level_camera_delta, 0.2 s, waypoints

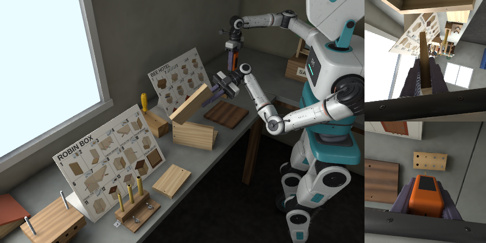R 285 788 1554, 1 100 0, 61 0 80, 42. L 81 724 1086, -78 29 -55, 62 37 -69, 18. Base. Camera 985, -1 61 79, 100 1 0

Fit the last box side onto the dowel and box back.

R500499500500500500490 L499501506504501504482 B500500500
